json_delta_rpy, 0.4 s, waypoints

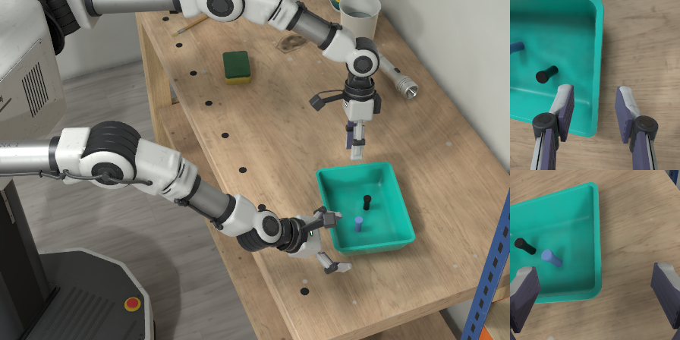R 799 86 972, 60 57 -56, 51 -81 -28, 96. L 736 332 981, 9 -28 -96, -51 81 -29, 38. Camera 1069 -918 2363, -28 60 -75, 92 40 -2

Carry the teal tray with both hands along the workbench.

{"right": {"position": {"x": 3.2, "y": 4.7, "z": -7.0}, "rotation": {"roll": -0.1, "pitch": 0.1, "yaw": 0.0}, "grip": 0.68}, "left": {"position": {"x": 4.0, "y": -5.4, "z": -19.9}}}
